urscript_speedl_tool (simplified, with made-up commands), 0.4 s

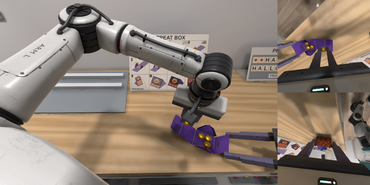R 328 456 211, -71 58 40, -49 0 -87, 75. L 180 398 277, 11 97 22, -89 -1 46, 23. Base. Head 31 43. Camera 500, 0 68 73, 100 0 0

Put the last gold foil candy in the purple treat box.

right: speedl(in_tool([0.000, 0.000, 0.000, 0.00, 0.00, 0.00]), a=5)
right: rq_move(115)
left: speedl(in_tool([0.033, -0.131, 0.128, 0.01, 0.00, 0.04]), a=5)
left: rq_move(214)
set_base([0.000, 0.000, 0.000])
set_head([0.00, 0.00])
